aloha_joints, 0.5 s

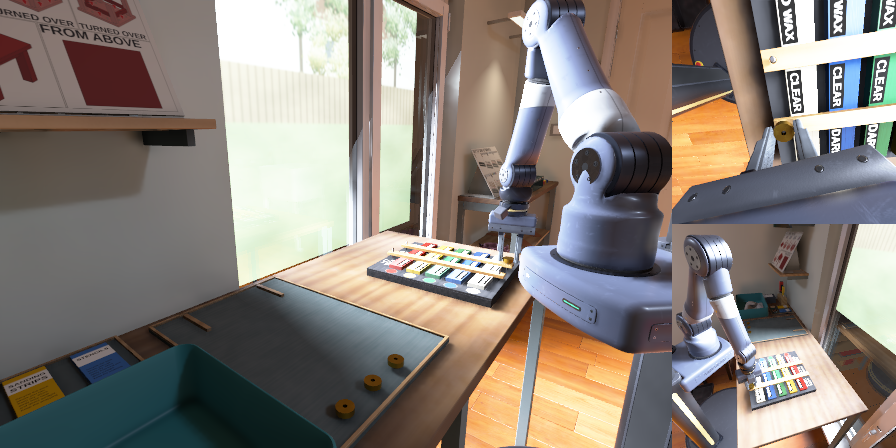R joints 90 44 119 0 17 -147, 58 -303 62, 0 0 -100, 84 -55 0, 28. Torso joints 577. Base. Camera 589 591 395, -7 -97 -24, -100 7 -1
[1.576, 0.770, 2.070, 0.003, 0.303, -2.572, 0.26, 0.577, 0.000, 0.000, 0.000]

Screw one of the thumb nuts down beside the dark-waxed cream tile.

[1.577, 0.771, 2.070, -0.003, 0.300, -2.270, 0.14, 0.577, 0.000, 0.000, 0.000]
